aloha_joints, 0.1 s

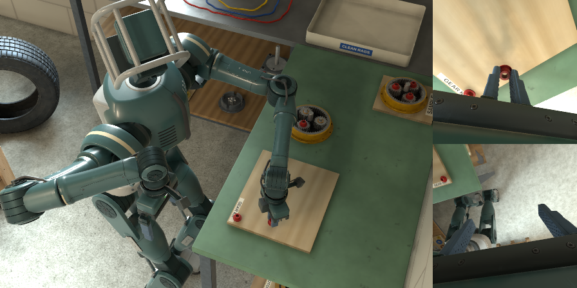R joints 17 118 16 126 -48 99 -141, 260 -325 335, 0 0 -100, 0 -100 0, 110. L joints 85 5 -97 79 -94 82 -62, 459 -43 54, 0 0 -100, 69 -73 0, 18. Torso joints 409. Base. Camera 730 -944 1500, -29 58 -76, 90 43 -2
[1.486, 0.090, -1.692, 1.378, -1.633, 1.432, -1.087, 0.16, 0.305, 2.055, 0.280, 2.204, -0.829, 1.730, -2.453, 1.00, 0.409, 0.000, 0.000, 0.000]

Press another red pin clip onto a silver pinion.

[1.565, 0.183, -1.678, 1.474, -1.564, 1.466, -1.094, 0.07, 0.302, 2.063, 0.288, 2.196, -0.821, 1.733, -2.457, 1.00, 0.406, 0.000, 0.000, 0.000]
